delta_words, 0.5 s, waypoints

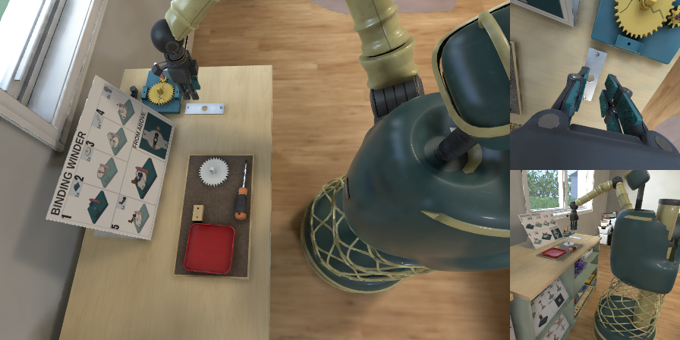R -281 813 622, -1 100 0, 5 0 100, 30. Base. Camera 1668, -7 93 37, 100 8 0

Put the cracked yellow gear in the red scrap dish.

R left 151 down 9 away 51 tipaway 0 B500500500
